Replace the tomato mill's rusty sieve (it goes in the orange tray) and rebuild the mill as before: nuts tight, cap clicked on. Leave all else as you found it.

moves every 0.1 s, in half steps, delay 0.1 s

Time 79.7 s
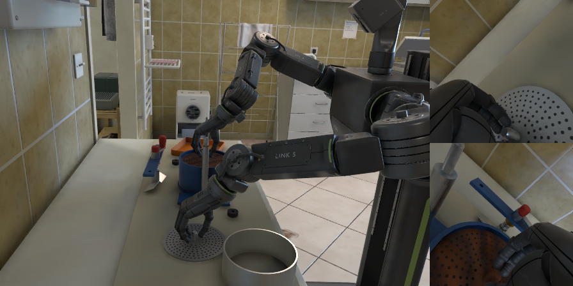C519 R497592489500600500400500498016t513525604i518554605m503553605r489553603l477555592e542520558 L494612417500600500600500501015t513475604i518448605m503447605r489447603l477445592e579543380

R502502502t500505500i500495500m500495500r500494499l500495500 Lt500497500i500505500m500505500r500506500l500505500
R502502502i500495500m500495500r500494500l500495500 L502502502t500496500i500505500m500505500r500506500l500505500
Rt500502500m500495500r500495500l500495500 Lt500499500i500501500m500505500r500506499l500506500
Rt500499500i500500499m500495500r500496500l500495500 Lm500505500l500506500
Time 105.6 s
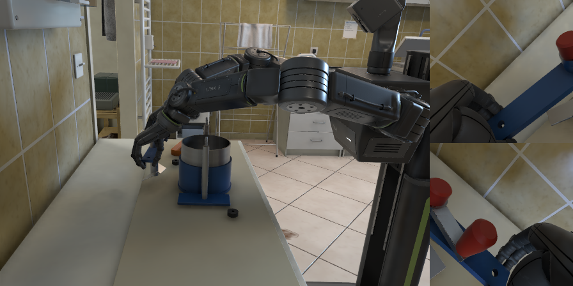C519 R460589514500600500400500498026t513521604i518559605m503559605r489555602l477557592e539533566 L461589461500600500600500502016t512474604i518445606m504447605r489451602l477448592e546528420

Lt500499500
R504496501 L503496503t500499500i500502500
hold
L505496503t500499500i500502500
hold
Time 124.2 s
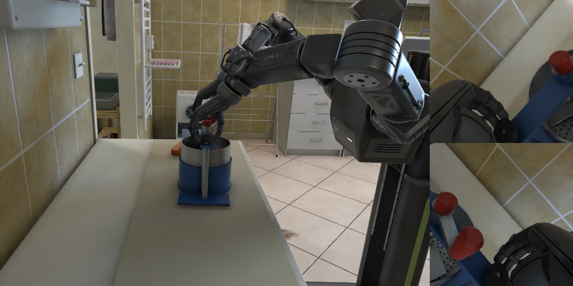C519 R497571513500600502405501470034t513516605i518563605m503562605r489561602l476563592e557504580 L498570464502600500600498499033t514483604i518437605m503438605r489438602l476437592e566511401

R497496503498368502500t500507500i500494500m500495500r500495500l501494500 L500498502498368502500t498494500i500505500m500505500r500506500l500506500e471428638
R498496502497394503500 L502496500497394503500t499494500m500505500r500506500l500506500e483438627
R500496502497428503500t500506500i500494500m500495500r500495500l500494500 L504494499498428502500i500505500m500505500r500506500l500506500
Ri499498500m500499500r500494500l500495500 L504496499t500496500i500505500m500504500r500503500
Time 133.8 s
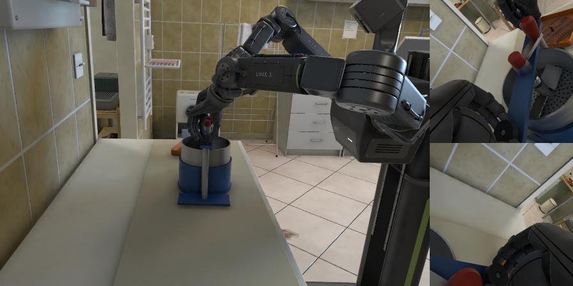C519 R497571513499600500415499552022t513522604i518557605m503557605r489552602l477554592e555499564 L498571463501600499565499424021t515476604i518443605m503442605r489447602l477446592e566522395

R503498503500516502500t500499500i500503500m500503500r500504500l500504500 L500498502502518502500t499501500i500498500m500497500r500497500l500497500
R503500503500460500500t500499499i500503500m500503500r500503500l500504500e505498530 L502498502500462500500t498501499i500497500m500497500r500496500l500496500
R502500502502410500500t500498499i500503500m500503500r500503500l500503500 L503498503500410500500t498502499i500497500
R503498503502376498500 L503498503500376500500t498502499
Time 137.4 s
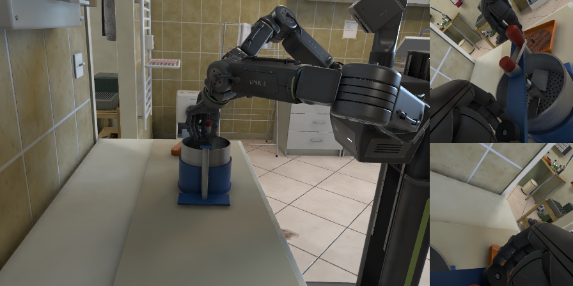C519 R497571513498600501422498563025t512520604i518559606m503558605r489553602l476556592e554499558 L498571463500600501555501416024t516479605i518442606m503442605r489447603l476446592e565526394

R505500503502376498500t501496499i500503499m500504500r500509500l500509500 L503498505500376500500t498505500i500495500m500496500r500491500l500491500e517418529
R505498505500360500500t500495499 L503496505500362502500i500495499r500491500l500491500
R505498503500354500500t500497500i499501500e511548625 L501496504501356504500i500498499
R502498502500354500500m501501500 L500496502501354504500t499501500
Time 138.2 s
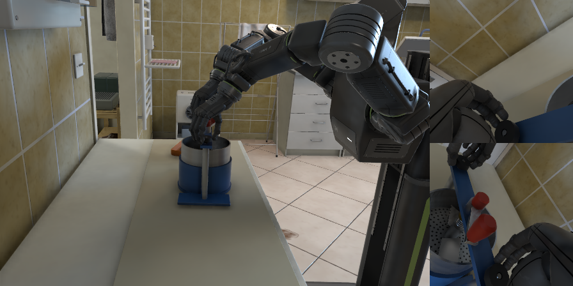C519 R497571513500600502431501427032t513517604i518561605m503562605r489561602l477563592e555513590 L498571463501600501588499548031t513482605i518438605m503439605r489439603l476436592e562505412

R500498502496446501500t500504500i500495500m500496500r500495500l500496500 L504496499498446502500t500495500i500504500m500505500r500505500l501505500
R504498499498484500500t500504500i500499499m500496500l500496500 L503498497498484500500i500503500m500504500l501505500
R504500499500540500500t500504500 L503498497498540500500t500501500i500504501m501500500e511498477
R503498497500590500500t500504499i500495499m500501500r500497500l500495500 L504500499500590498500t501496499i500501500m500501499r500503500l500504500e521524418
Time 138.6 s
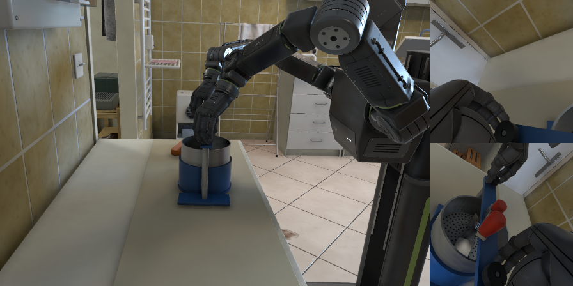C519 R497571514499600501454500411024t513521604i518559605m503557605r489555602l477558592e553523593 L498571464499600500571500570023t512478605i517442605m503443606r489445603l477442592e561498426

R503498497498624500500t501508498i500492499m500500499 L506500501500624500500t501488497i500503499m500503499e520568367
R503498497497638503500t501511497i500490498m500498499 L505500497500640500500t501481494i500506498m500505499e520596352
R502498498497644505500t502512497i499489498m500496499e503428413 L503498495500644502500t500482494i500509497m500507498
R500496500497646505500t503514496i499489497 L501498496500646502500i500510497m501508497l500501500
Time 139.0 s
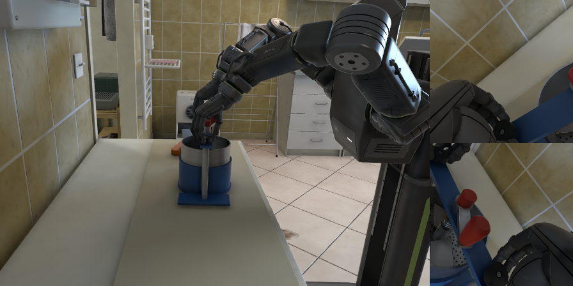C519 R497571513500600501409501460022t511523604i518558605m503558605r489553602l477554592e557508586 L498571464501600500600499510020t514475604i518442605m503442605r489447603l477445592e564505409

R500496500497646505500t504515495i499488497m500495498e484462381 L500498498501646504500
R500496502499642504500t502512497i499491498m500496499e487466368 L498498498503642503500t499488496i499507498m500506498
R500496502501620504500t500504499i500498500m500499500 L498496498505620505500t500496499i500502500m500502500
R502498502501590504500t499500500i500501500m500502500r500501500l500501500 L498496498505590503500t501500500i500499500m500499500r500499500l500499500
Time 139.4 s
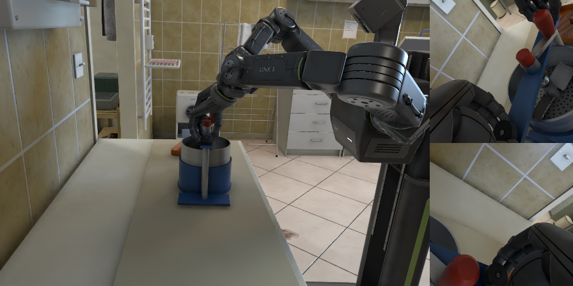C519 R497571513499600500408500539021t513522604i518557606m503556605r489553602l477553592e555500569 L498571464501600498575498434020t514476604i518443605m503443605r489447603l477446592e567519395

R502498502500554502500t499499500i500502500m500503500r500502500l500502500 L498496500503554503500t500501500i500498500m500498500r500498500l500498500
R502498502500516500500t500499500i500503500m500503500r500503500l500503500 L498498502502516502500t499501500i500498500m500497500r500497500l500497500
R503500503502460500500t500499500i500503500m500503500r500503500l500503500e506498527 L501498504500462500500t498501499i500497500m500497500r500497500l500496500
R502500502502410500500t500497500i500504500m500503500r500504500l500504500 L503498503500410500500t498502499i500496500m500496500r500496500l500495500
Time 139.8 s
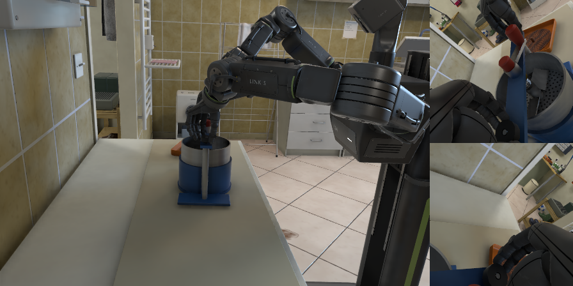C519 R497571513498600500422499563027t511520604i518560606m503559605r489555602l477556592e554500558 L498571463500600500555500416026t516479605i518441605m503440605r489445603l477444592e565526394

R505498503502376500500 L505498503500376500500i500498500e519418529
R505498503502360500500t500497499 L503496505502362502500t499503500i500501500
R505498503502354500500t501498500r500504500l500504500e509548623 L501496504500356502500t499503500i500501500r500494500l500495500
R502498502502354500500r500505500l500506500 L498496502501354504500t499503501i500499500
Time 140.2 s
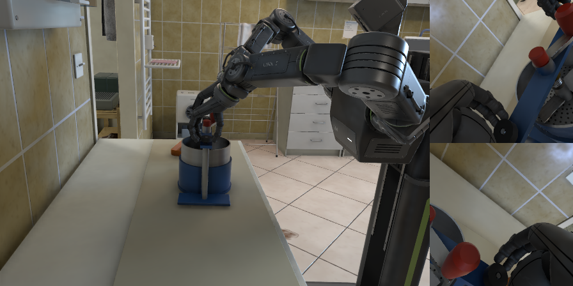C519 R497571513499600501400499500033t511517604i518563606m503562605r489559602l477559592e556501573 L498571464502600500595498469031t514481604i518439605m503437605r489441603l477439592e567515397

R500498502500354500500 L498496498499354504500e461438609
R498496502498358502500t501503500i500496499m500498500r500496500l500497500 L500496500499358504500t499498500i500502500m500503500r500505499l500502500e460442626
R499496504497380503500t500505500i500494499m500496500l500496500 L502496500498380502500t500495500i500504500m500505500e472444625
R498496502497410503500t500505500i500494500r500494500l500496500 L504496501498410502500t500495500m500505500r500506500l500503500e486452612
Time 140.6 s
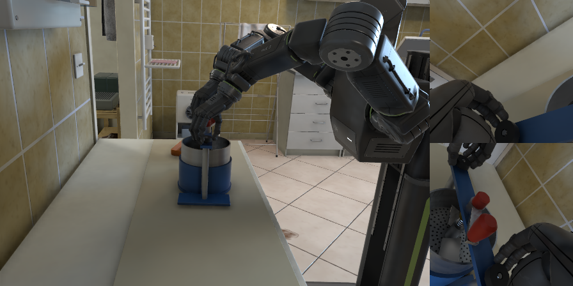C519 R497571513500600503431502427031t512518604i518561605m503561605r489560603l477562592e555513589 L498571464500600501588499548031t513482604i518439605m503438605r489440602l477437592e562504413

R500498502496446501500t500504500m500496500r500496500l500496500 L504496499498446500500t500496500i500504500m500505500r500504500l500503500
R502498500498484500500t500503500i500501500m500496500 L504498499498484500500t500497500i500504500m500504500l500504500
R504500499498540500500t500503499i499498499m501500500r500497500l500496500 L503498497498540500500t499500500i500499500m500501500r500503500l500505500e511498477
R503498497500590500500t501509498i499494499m501500500 L504500499498590500500t500494498i499502499m500502499l500505500e521522418
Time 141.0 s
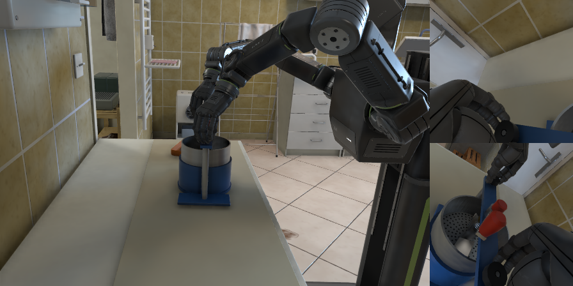C519 R497571514499600501454500411024t513521604i518559606m503556605r489555602l477557592e553522593 L498571464500600500571500570023t513478605i518442605m503443606r489445602l477441592e561498426

R505498497498624500500t501512497i499491498m500499499 L506500499500624500500t501487497i499505499m500503499e518568367
R503498497498638502500t501513497i500490498m500497499e522400423 L503500497500640500500t501482494i499509498m501504498e520594352
R502498498497644505500t502513496i500489497m500496498e503430411 L501498496500644502500m501506498
R500496500497646505500t503515495m500495498 L501498496500646502500t500484495i500511498m501508498r500502500l500501500
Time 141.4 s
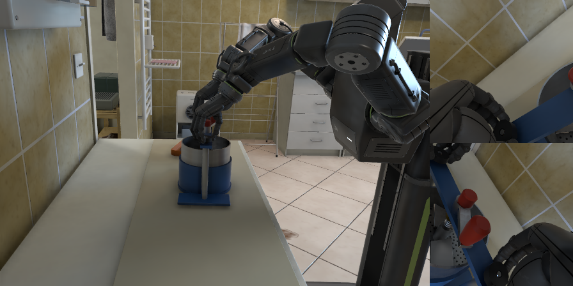C519 R497571513500600501409501460022t511524604i518558605m503558605r489553602l477555592e557508586 L498571464501600500599499510020t514475604i517443605m503442605r489446602l477445592e564505409

R498498500497646505500e485460378 L500498498501646504500
R498496500499642504500t503512497i499491498m500495499r500499500l500498500 L500498498503642503500t500488496i500508498m500506498r500501500
R500496500501620504500t500505499i500497500m500499500l500499500e488480382 L498498498505620503500t500496499i500502499m500502499r500499500
R502496502501590504500t499501500i500502500m500502500r500501500l500501500 L498498498505590503500t501500500i499499500m500499500r500498500l500499500
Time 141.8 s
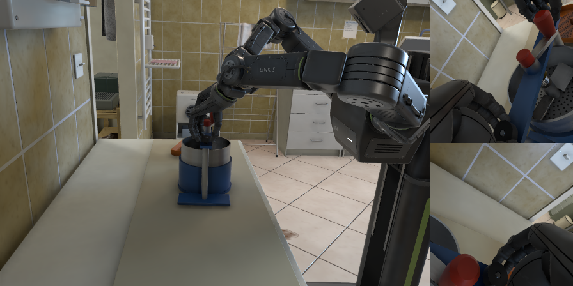C519 R497571513499600500408500539021t512522604i518557605m503556604r489553602l477554592e555501569 L498571464501600499576498435020t514476604i518443605m503443605r489448602l477446592e567519395

R502498502500554502500t500500499i500503500m500503500r500502500l500503500 L498498500503554503500t500501500i499498500m500498500r500497500l500498500
R502498502502516500500t501500500i500503500m500503500r500503500l500504500 L500498502502518502500t499501500i500497500m500497500r500497500l500497500
R502500502502460500500t501499500i500503500m500503500r500504500l500504500 L500498502500462500500t498501500i500497500m500497500r500496500l500496500
R502500502502410500500t501498500i500503500m500503500r500504500l500504500e511502575 L502498502500410500500t498502500i500496500m500496500r500496500l500495500e519442510
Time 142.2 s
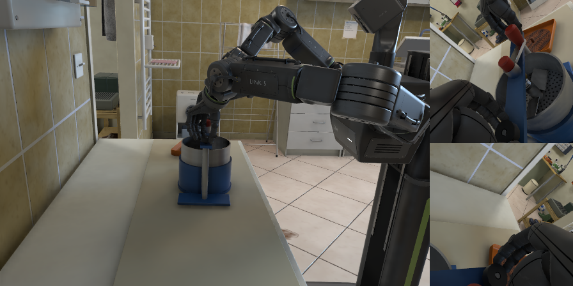C519 R497571513498600501422498563026t511521604i519560605m503560605r489555602l477558592e554499558 L498571463500600500555500416026t515479604i517440605m503440605r489445602l477443592e565526394

R503500503502376500500t500498500m500501500 L503498503500376500500t499502499i500499500
R505498505502360500500l500501500 L503496505500362502500t500503500m500499500r500498500
R505498503502354500500e509550623 L501496504500356502500t499503500i501500500r500495500l500495500e487418572
R502498502502354500500t500498500m500501500r500504500l500504500 L498496502501354504500t499503500i500499500
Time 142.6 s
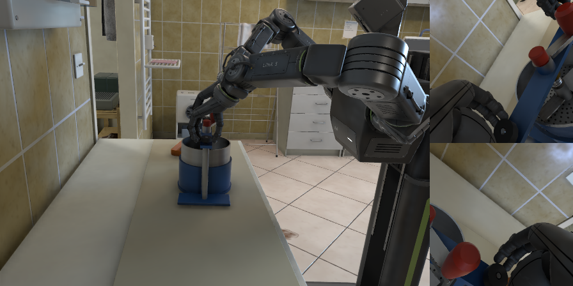C519 R497571513499600501400499500031t511519604i519563605m503561605r489558602l477561592e556501573 L498571463502600500595498469030t514481604i517439605m503438605r489441602l477439592e567516397

R500498502500354500500t501498500i499500500r500505500 L498496500499354504500t499502500e461434611
R498496502498362502500 L500496500499360504500e463436629
R499496504497400503500 L502496500497400505500
R498496502497444503500m500500501 L504496501497444503500
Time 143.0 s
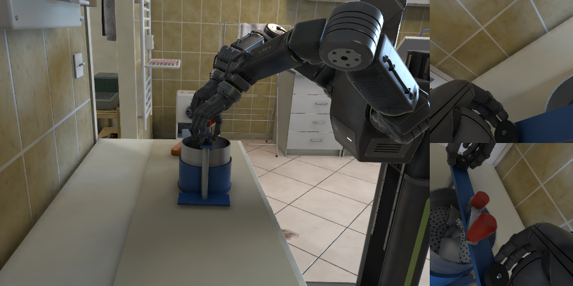C519 R497571513499600502430501428033t512517604i518563605m503562605r489563603l477564592e555513589 L498571464500600501588499547033t513483604i517438605m503438605r489437602l477435592e562504413

R502496500
hold
hold
hold
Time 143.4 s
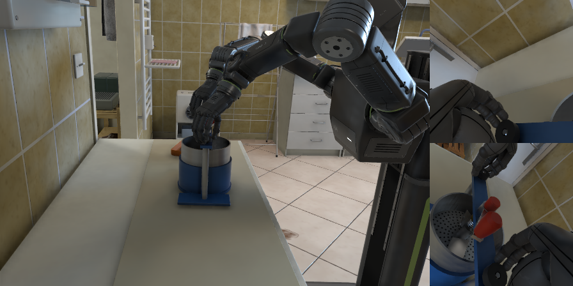C519 R497571513498600501443500418033t512517604i518563605m503562606r489563603l477564592e554519592 L498571464499600500580501560033t513483604i517438605m503438605r489437602l477435592e561501420

hold
hold
R502500500500480500500t501502501i500497500m500496500r501496500l500498500 L502500500500480500500t500498500i500503500m500503500r500503500l500501500e496490528
R502500500500464500500t501504501i500495500m500494500r501494500l500496500 L502500500502464500500t500496500i500505500m500505500r500505500l500506500e497478550
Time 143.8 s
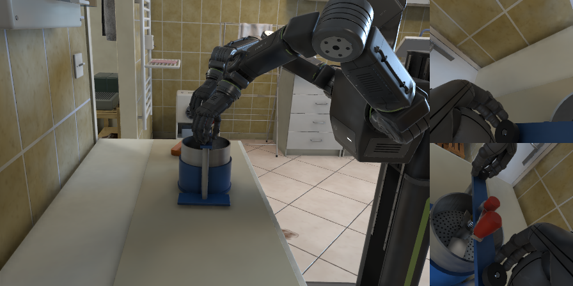C519 R497571513498600501443500418033t512517604i518563605m503562606r489563603l477564592e554519592 L498571464500600500580500561033t513483604i517438605m503438605r489437602l477435592e561501420

R502500500500468500500t500504500i500495500m500494500r500494500 L500498500500468500500t500496500m500505500r500505500l500508500
R502500502500490500500t500505500i500495500m500496500r500495500l500496500 L500498500500490500500t500496500i500505500m500505500r500505500l500503499
R502498500500542500500t500505499i500497499m500498499r500494500l500493500 L502498500500542500500i501500500r500504500l500503499
R504498499500590500500t501511497i500494498m501497498 L504498499500590500500t499497501i500499500m500500499e522526413
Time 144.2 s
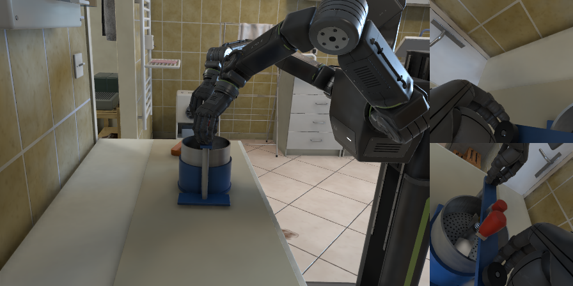C519 R497571513498600501454500411024t513521605i518558606m503556606r490556603l476559592e552522593 L498571464500600500571500570024t513479604i517442606m503443606r489443602l477441592e561498426

R504498499498624500500t501516495i499491498m501496498e531394448 L506498499500624500500t500497499i500503499m500501499r500505500l500506500e522562370
R503498497497638503500t501518494i499490497m500495498 L505498497500638502500t500490497i500507498m501504498
R502498498497644505500i499489497m500494498e505426411 L503498495500644502500t501484494i500511497m501507498
R500496500497646505500t502516495m500493498r500499500l500499500 L502498498501646504500t500484495
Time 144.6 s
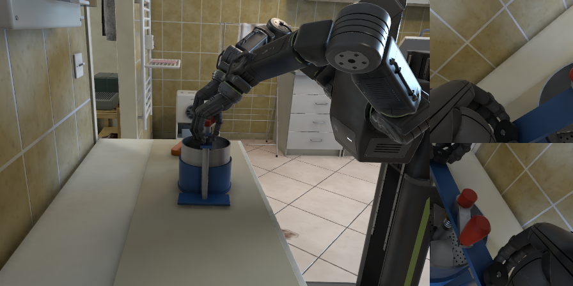C519 R497571513500600501409501459021t512524604i518558605m503557605r490552603l476554592e557508586 L498571464501600500599499510021t514477604i518443605m503443605r489448602l477447591e564505409

R500496500497646505500e484462381 L500498500501646504500i499511497m500507498
R500496502499642504500t502513496i500492498m501495498e487466368 L500496498503642503500t500489497i499508498m500506498
R500496502501620504500t500505499i500498500m500499500 L498496498503620503500t501496499i500502500m500502500
R502496502501592504500t500501500i500501500m500501500r500501500l500501500 L498496498505590503500t501500500i500499500m500499500r500499500l500499500
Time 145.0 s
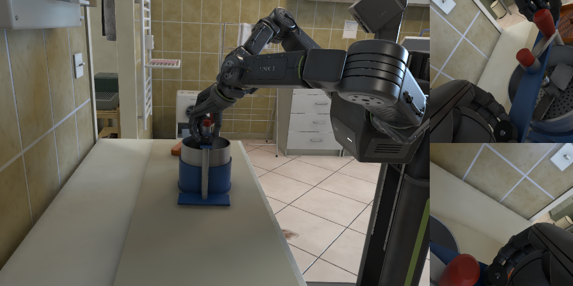C519 R497571513499600500408499539021t512522604i518557605m503556605r490551603l476553592e555500569 L498571464501600498575498434020t514476604i518443605m503443605r489449602l477447591e567518396

R502496502500554502500t500500499i500502500m500502500r500502500l500503500 L500496502504554501500t500501500i500498500m500498500r500498500l500498500
R502498502500516500500t500500499i500503500m500503500r500503500l500504500 L501498504502516502500t499501500i500498500m500497500r500497500l500497500
R502500502502460500500t500499500i500503500m500503500r500504500l500504500e504498528 L501498504500460500500t498502500i500498500m500497500r500497500l500497500
R502500502502410500500t500497500i500504500m500504500r500505500l500504500 L503500503500410500500t498502500i500498500m500497500r500497500l500497500
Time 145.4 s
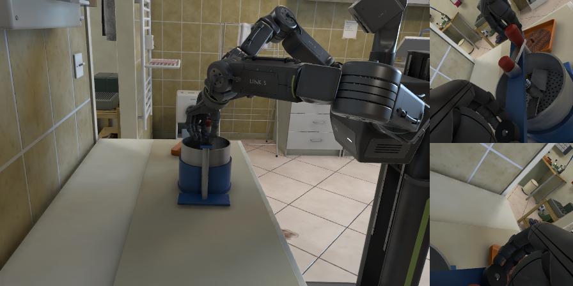C519 R497571513498600501422498563026t511520604i518560605m503558605r490554603l476557592e554500558 L498571463500600500555500416026t516479604i518441605m503441605r489446602l477445591e565526394

R505500503502376498500i500501500 L503498503500376500500t498502499
R505498503502360498500r500502500e513532624 L505496503500362502500t499502500i500499500m500498500r500496500l500496500e501430543
R505498503502354500500t501498500m500501500r500502500l500503500 L501496504500356502500i500499500r500494500l500494500
R502498502500354500500i500501500m500501500r500506500l500506500 L498496502501354504500t499502500r500493500l500493500
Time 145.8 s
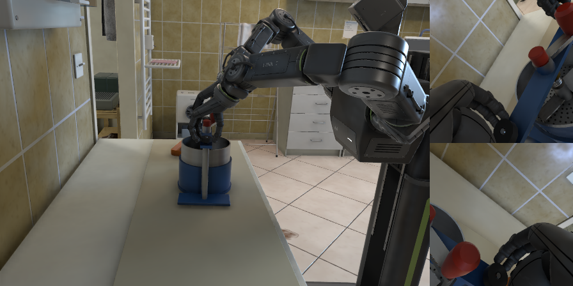C519 R497571513500600501400500500031t512518604i518562605m503562605r490558603l476560592e556501573 L498571463502600500595498469030t514481604i518439605m503438605r489442602l477441592e567515397

R500498502500354502500r500505500 L498496500501354504500t499502500i500499500r500496500e461436611
R498498502498358502500t500503501i500498500m500497500r500495500l501496500 L500496500499358504500t499498500i499502500m500503500r500504500l500504500e466426634
R499496504497380503500t500504501i500495500m500495500r500494500l501497500 L502496500497380503500t499496501i499505500m500505500e479426638
R499496504497410503500t500505500m500495500r500494499l500497499 L502494500497410503500m500505500r500506500l500506500e486446614
